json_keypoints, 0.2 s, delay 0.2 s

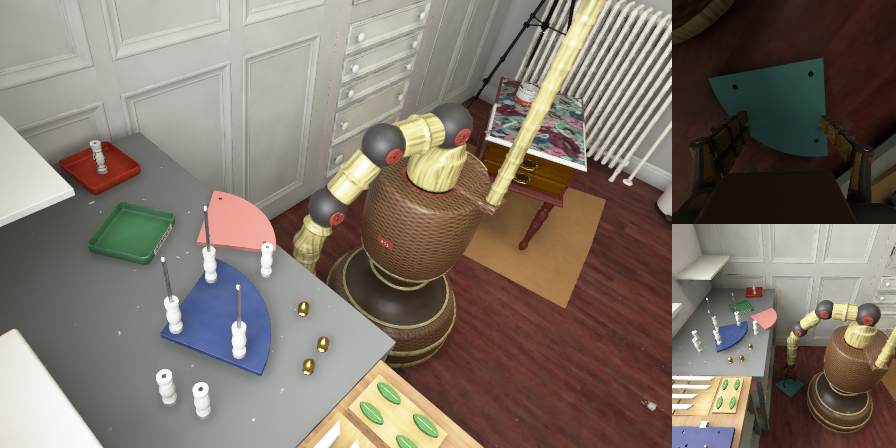R 433 -134 67, 0 0 -100, 74 67 0, 110. Base. Camera 1143 456 1628, -59 -41 -70, -67 73 14
{"arm": {"points": [433.4, -133.6, 187.5, 385.1, -177.8, 67.7, 481.4, -90.3, 67.2]}, "base": [0.0, 0.0, 0.000]}

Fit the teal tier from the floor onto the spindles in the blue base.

{"arm": {"points": [428.5, -136.0, 153.0, 380.4, -180.3, 33.2, 476.6, -92.7, 32.8]}, "base": [0.0, 0.1, 0.000]}
